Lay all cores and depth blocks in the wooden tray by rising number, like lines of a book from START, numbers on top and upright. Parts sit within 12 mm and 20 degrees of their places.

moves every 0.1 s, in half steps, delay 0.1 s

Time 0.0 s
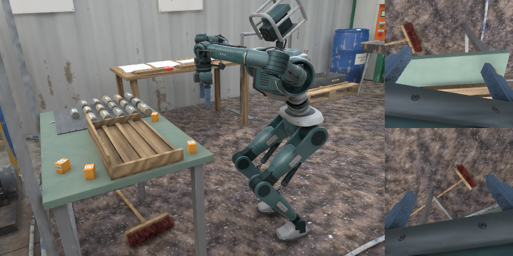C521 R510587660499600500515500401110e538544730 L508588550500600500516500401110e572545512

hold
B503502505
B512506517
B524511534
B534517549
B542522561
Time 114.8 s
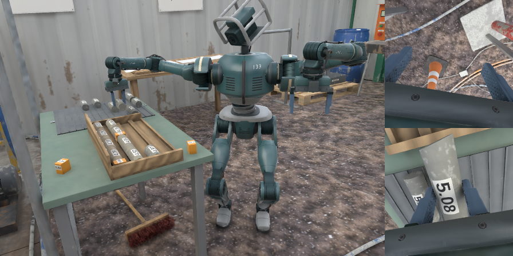C521 R399605608499600501410500456042e443563669 L600588495500600500598500479110e658545541

R545498403500500500500e466520443
R545498403
R547498404
R546498406
R544498405
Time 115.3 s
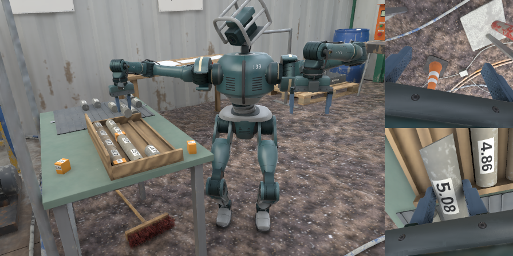C521 R410605584499600501410500456042e434568653 L600588495500600500598500479110e658545541

R544498405
R547498404
R547498404
R545496403
R544498405
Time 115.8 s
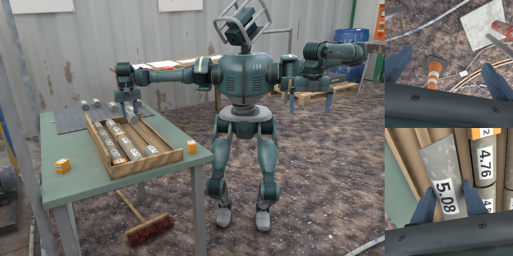C521 R424605555500600501410500456042e428574629 L600588495500600500598500479110e658545541

R544498405e511510404
R547498404e516494407
R546498406e521482411
R545496407e526480414
R540496414e530484419
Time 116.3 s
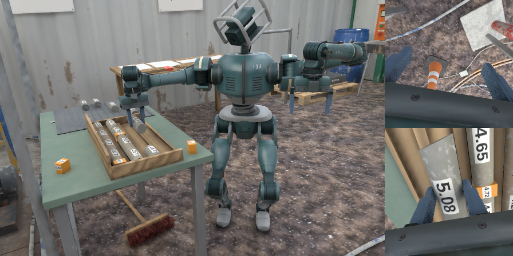C521 R435606532500600501410500456042e432575602 L600588495500600500598500479110e659545541

R534498427e530486433
R521498458e518488462 Le500496500
hold
R499498502
hold
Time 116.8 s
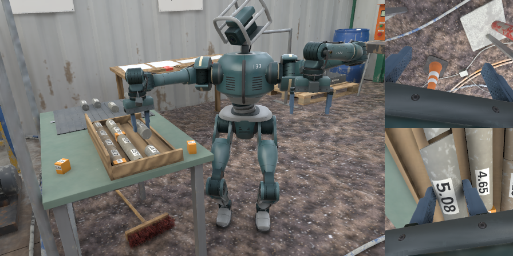C521 R442605516499600500410500456042e438572588 L600588495500600500598500479110e659544541

hold
hold
R499498502
R499498504
hold
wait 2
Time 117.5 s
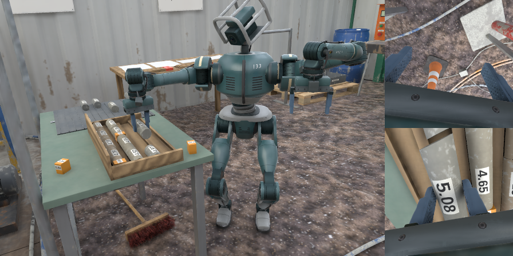C521 R442605517500600500410500456042e438572589 L600588495500600500598500479110e659544541

R502508497
R505522496501498503500
R504542498
R501556498
R499554497
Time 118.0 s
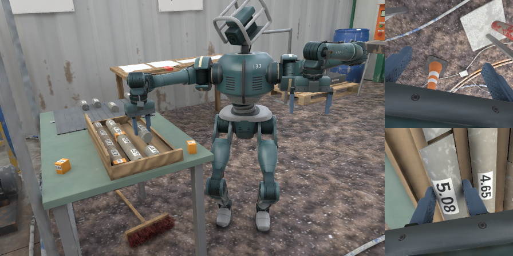C521 R443611516498600501411499455042e438574589 L600588495500600500598500479110e659544541

R503540495
R503524495
R502514497500500500510
R501506498
hold
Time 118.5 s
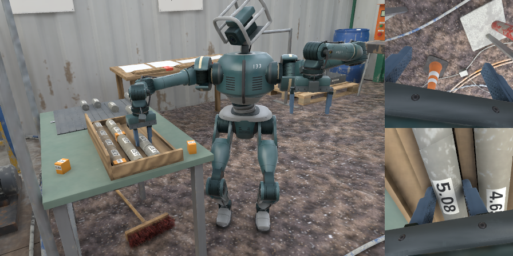C521 R443621515498600500411499455046e438578589 L600588495500600500598500479110e659544541

hold
R499496502
R500472500
R498444503
R490428522
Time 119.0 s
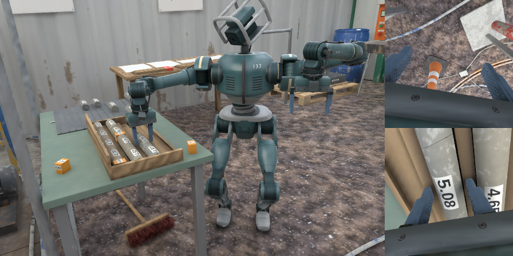C521 R443617515498600501411499455052e438577589 L600588495500600500598500479110e659544541

R479430546500500500512
R465454570
R457484589
R455498597
R453500596
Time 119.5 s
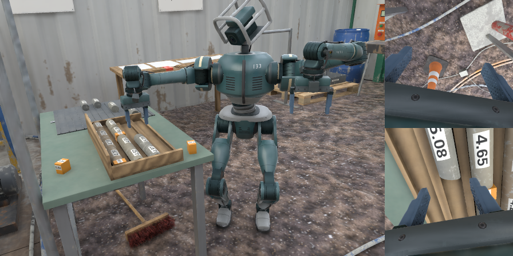C521 R435605532498600500411498455064e432573601 L600588495500600500598500479110e659544541

R453500596501500498500
R453500599
R455500597
R453500596
R453500596
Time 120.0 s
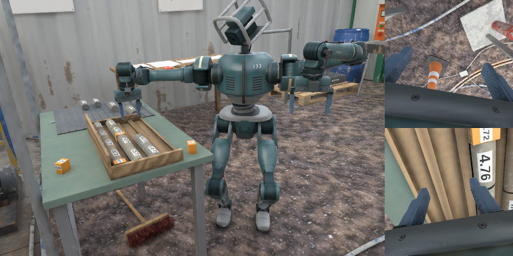C521 R422605559499600500411499455064e428573628 L600588495499600500598500479110e659544541

R453500596
R455500597e517498583
R455500597
R453500596
R453498596
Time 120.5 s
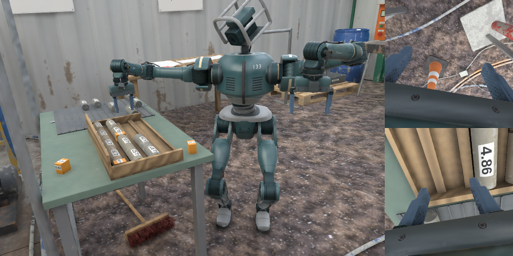C521 R409605585499600500411499455064e433571651 L600588495500600500598500479110e659545541

R455500597
R455500597500500500500e535470559
R452500598e535462552
R451498595e530478542
R453498596
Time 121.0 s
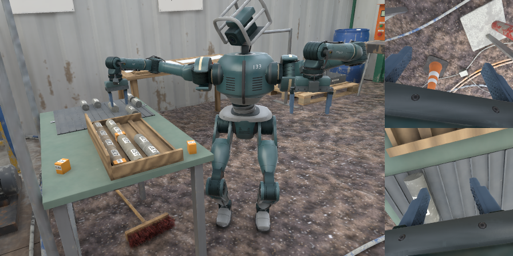C521 R396605612499600500411499455064e442565668 L600588495500600500598500479110e658545541

R453500596
R453500596
R453500596
R452500598
R454500594e501506503
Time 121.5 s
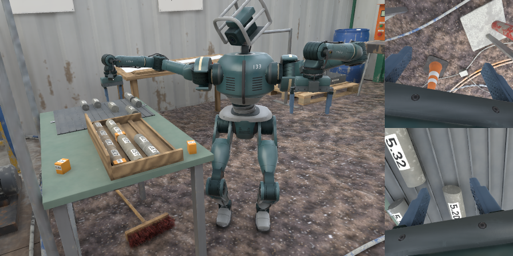C521 R383605638499600500411499455064e447563675 L600588495500600500598500479110e658545541

R458500588e497504498
R464500572e493500493
R478500543e494498494
hold
R500500500
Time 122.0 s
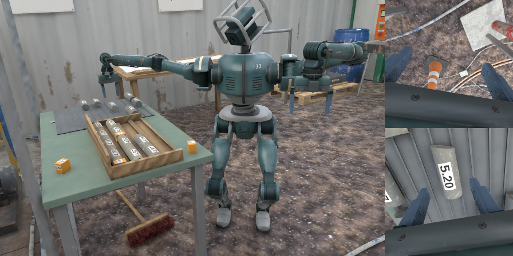C521 R375605656499600501411499455064e447564675 L600588495500600500598500479110e659544541

hold
R500506500
R499538497
R501570496498500499500
R501578498
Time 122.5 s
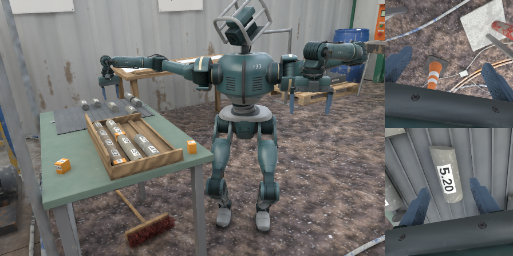C521 R375611656499600501411499455064e447564675 L600588495500600500598500479110e658545541

R500566500
R500538500
R501514498
hold
R500498500500500500460
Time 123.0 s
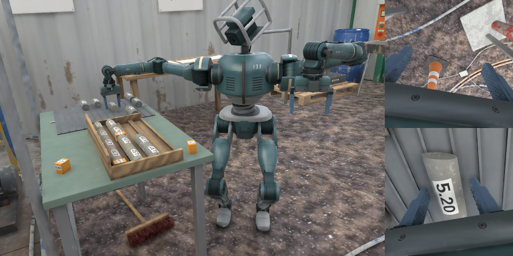C521 R375622656499600500411499455064e448568676 L600588495500600500598500479110e658545541

R499498502500500500460
R500500500500500500460
R500500500500500500460
R500500500500500500460
R500500500500500500490
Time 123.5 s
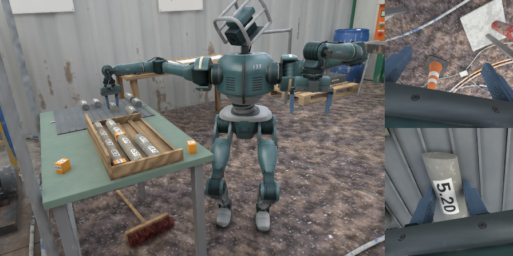C521 R375622656499600500411499455042e448568676 L600588495500600500598500479110e658545541

R500494500500500500490
R500468500500500500490e497498498
R501438498
R509420482
R518422462
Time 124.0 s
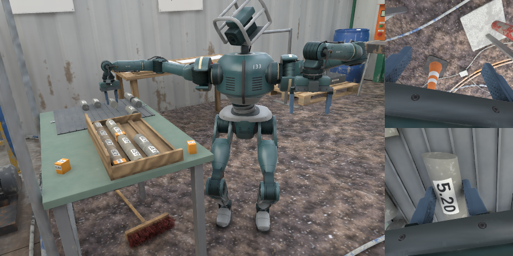C521 R375614655499600500411499455042e448567676 L600588495500600500598500479110e658545541

R532450435
R543482411e500500500
R549498398e496506495
R549498398e489506488
R549498398e483506482
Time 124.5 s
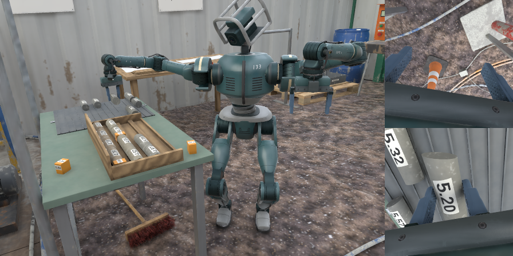C521 R385605634499600500411499455042e448564676 L600588495500600500598500479110e658545541

R549498398e477502473
R549500398e474502466
R549500398e470506458
R548498400500500500500e469510456
R548498400
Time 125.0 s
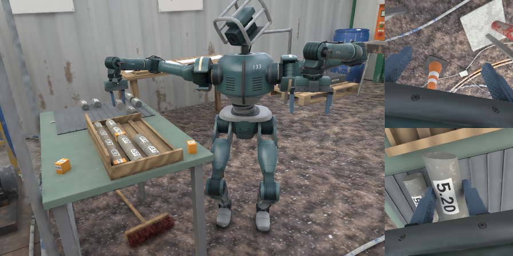C521 R398605606499600500411499455042e442565668 L600588495500600500598500479110e658545541

R549498398
R550500399
R549498398
R548498400
R548498400
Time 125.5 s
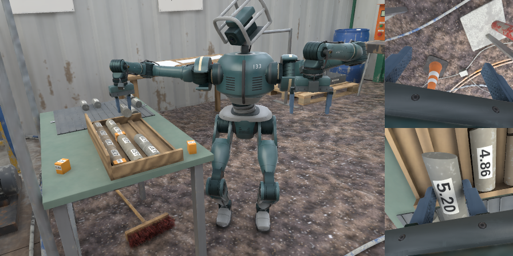C521 R412605578499600500411499455042e433568651 L600588495500600500598500479110e659545541

R548498400
R548498400
R548498400
R542498408
R536498421
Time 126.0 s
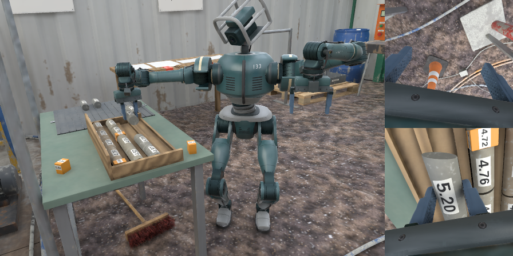C521 R425605551499600500411500455042e428575625 L600588495500600500598500479110e659545541

R521498454
hold
hold
R501498503
R502500501
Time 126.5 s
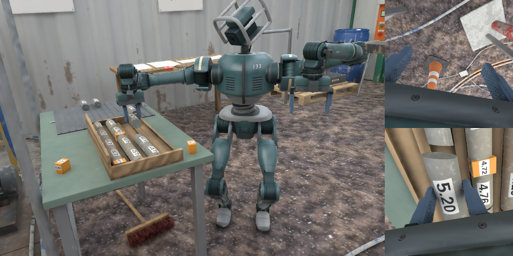C521 R428605543499600500411499455042e429577614 L600588495500600500598500479110e659544541

R502510501
R502524501
R501544498
R500558500
R501556498
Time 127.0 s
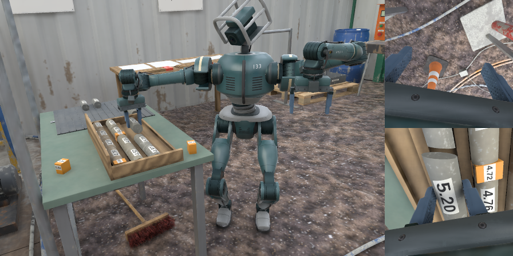C521 R429613543499600500411499455042e429578615 L600588495500600500598500479110e659545541

R503540495
R504524493
R502516497502502501510
hold
R500500500500500500500
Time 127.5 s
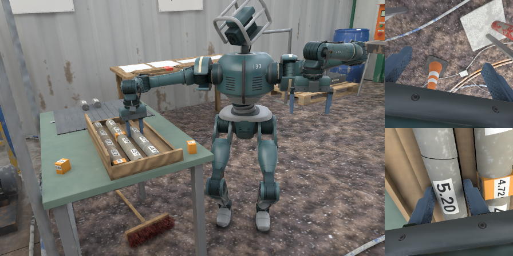C521 R429621542499600501410499456049e429580616 L600588495500600500598500479110e659545541

hold
R500496500
R500472500e499486494
R504444498500498500500
R518428491500490500500
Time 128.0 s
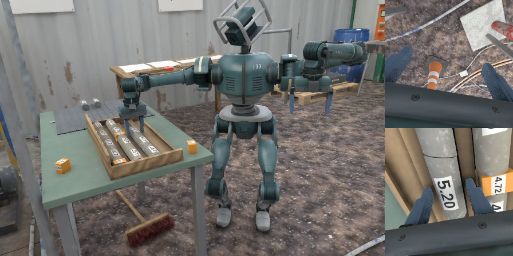C521 R429617542499600500411499455052e429579615 L600588495500600500598500479110e659545541

R535432480500480500512
R548456472500470500500
R558482467500464500500e509494458
R561498466500464500500e509490461
R561500466501464498500e512492457
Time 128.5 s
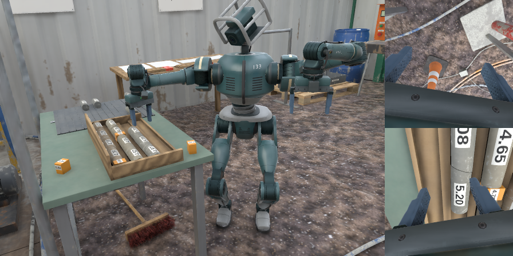C521 R441605535499600500424499435064e431576606 L600588495500600500598500479110e658545541

R561500466501462498500e512488460
R559502465500462500500e512486460
R561500466498464499500e516480462 Le498500499
R561500466500464500500e518486459
R559500465500464500500e522492452
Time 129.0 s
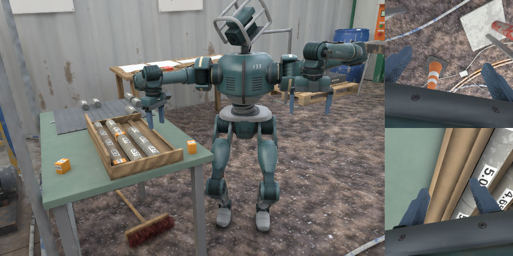C521 R458605526499600500451499413064e434573596 L600588495500600500598500479110e658545541

R559502465500464500500e525496452
R561502466499464497500e525494455
R561500466499464497500e527484456
R559498465500464500500e530482455
R562500464499462502500e533486454 Le500504500
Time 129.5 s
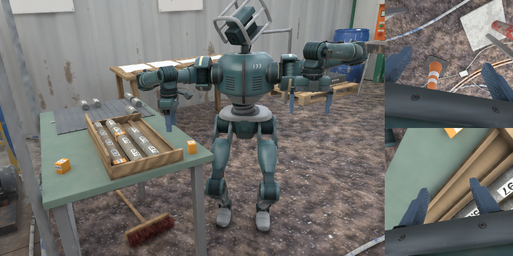C521 R474605517499600500483500401064e441570583 L600588495500600500598500479110e659544541

R562502464498462499500
R559498465498464499500
R554498469500468500500
R545500475500472500500
R527500484500484500500
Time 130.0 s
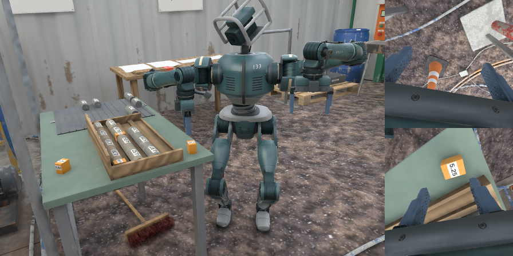C521 R490605508499600500516500401064e451568571 L600588495500600500598500479110e659545541

hold
hold
hold
hold
R498538499498498499500
R497574498
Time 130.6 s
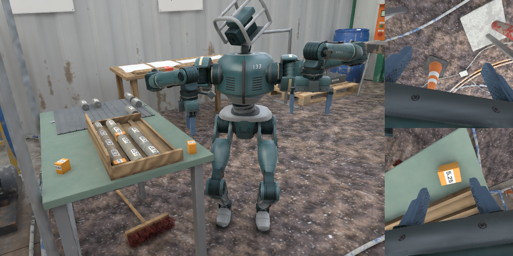C521 R492606506499600499521499402064e453567569 L600588495500600500598500479110e659545541

R497584498
R500566500
R499540502
hold
hold
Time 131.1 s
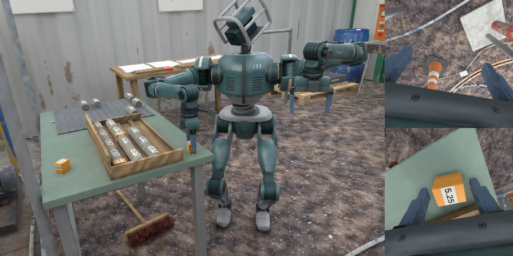C521 R492623506499600499521499402064e452575570 L600588495500600500598500479110e659545541

R503498499500500500460
R501500498500500500460
R500500500500500500460
hold
hold
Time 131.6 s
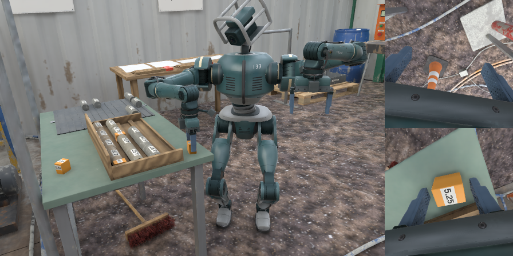C521 R492622506499600499522499402060e452575570 L600588495500600500598500479110e659545541

R500500500500500500460
R500500500500500500460
R500500500500500500490
R500494500500500500490
R500468500500500500490
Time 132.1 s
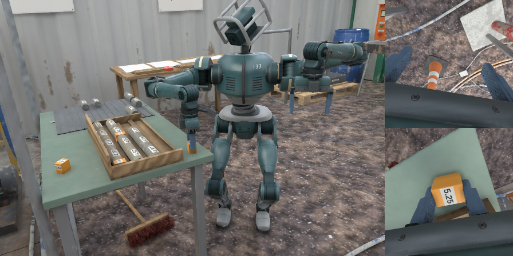C521 R492622506499600499521499402041e452575570 L600588495500600500598500479110e659545541

R499440502
R489424509500508500500
R472424520500516500500
R452450536500526500500
R437484547501532498500
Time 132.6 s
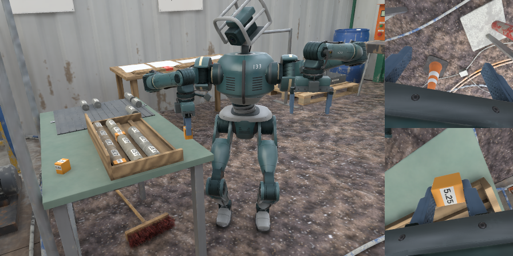C521 R488606509500600498513498401041e450569571 L600588495500600500598500479110e659545541

R430500552501536498500
R428502553502538501500
R430500552502538501500
R430500552502538501500
R430500552500538500500
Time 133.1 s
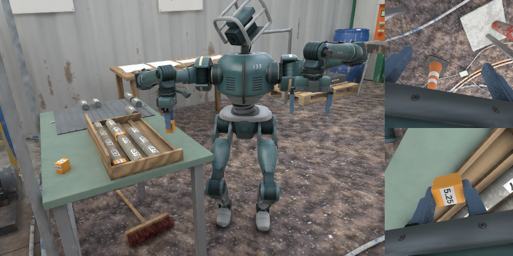C521 R469605523500600499479499402041e438570588 L600588495499600500598500479110e659545541

R428500553500538500500
R430500552500538500500
R431500553502538501500
R431500553502538501500
R430500552500538500500
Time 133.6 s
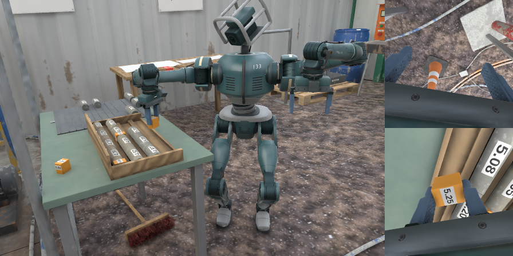C521 R449605537499600499446499416041e431571606 L600588495499600500598500479110e659545541

R430500552500538500500
R430500552500536500500
R430500552500536500500
R431500550502538501500
R436500546502536501500
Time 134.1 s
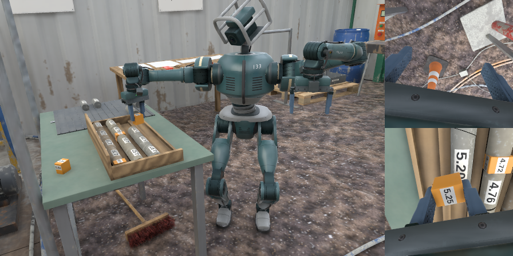C521 R430605551499600499420499440041e428572623 L600588495500600500598500479110e659545541

R447500539500528500500
R469500525500516500500
hold
hold
hold
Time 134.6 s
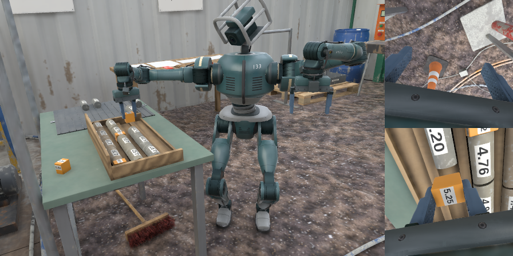C521 R421605558499600500411499455041e429572631 L600588495500600500598500479110e659545541

hold
hold
R499498497
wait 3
R500508500
R500518500
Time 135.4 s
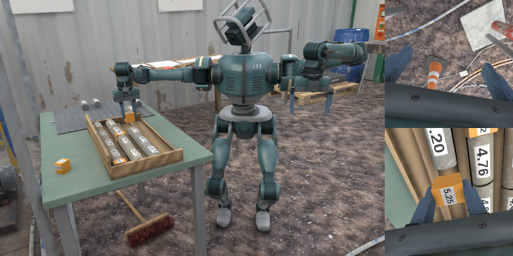C521 R421605558499600500411499455041e429572630 L600588495500600500598500479110e659545541

R500540500502502501500
R500556500
R501556496500500500500
R502544494
R503528495
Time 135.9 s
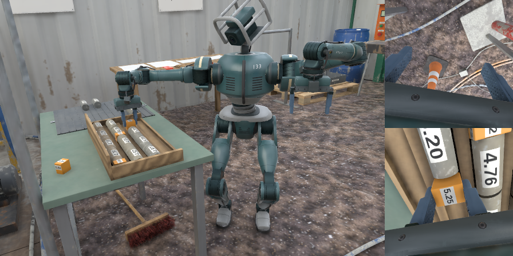C521 R421616558499600500410499456041e429573631 L600588495500600500598500479110e659545541

R502516497500500500511
hold
hold
hold
R500494500
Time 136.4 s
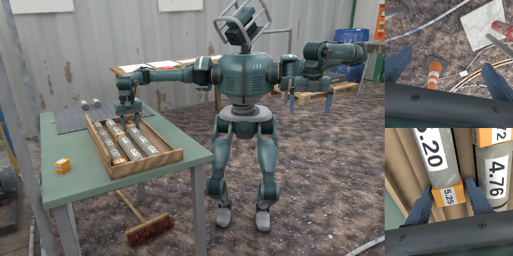C521 R421620557499600500410499455052e429573631 L600588495500600500598500479110e659545541

R500472500
R499446504
R495432526
R492434552500500500512
R486458579
